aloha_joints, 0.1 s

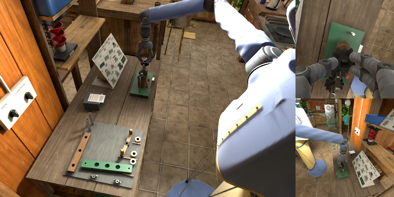R joints 106 62 -126 82 -72 12 -92, 746 -662 214, -6 1 -100, -93 -37 5, 24, tips 0 -26 176, 15 19 178, -15 22 178. Torso joints 903. Base. Camera 396 560 1116, 16 -67 -73, -95 -31 7
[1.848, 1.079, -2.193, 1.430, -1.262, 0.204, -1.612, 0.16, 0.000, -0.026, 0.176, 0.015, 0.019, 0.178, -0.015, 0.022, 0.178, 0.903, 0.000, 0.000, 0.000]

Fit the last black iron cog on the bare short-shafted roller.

[1.844, 1.079, -2.198, 1.429, -1.253, 0.203, -1.610, 0.06, 0.000, 0.001, 0.164, 0.015, -0.001, 0.170, -0.015, 0.001, 0.170, 0.902, 0.000, 0.000, 0.000]
